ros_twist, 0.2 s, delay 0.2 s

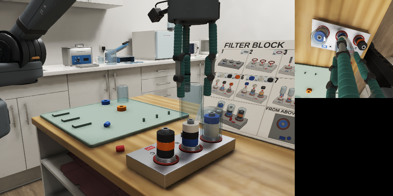R 452 -357 168, 0 -1 -100, -53 -85 0, 50. Base. Camera 40 -688 267, 64 74 -22, 75 -66 -2

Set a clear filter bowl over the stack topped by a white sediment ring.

twist: {linear: {x: -0.003, y: 0.003, z: -0.055}, angular: {x: 0.00, y: 0.00, z: 0.00}}
gripper: {position: 0.044}
cmd_vel: {linear: {x: 0.000, y: 0.000}, angular: {z: 0.00}}
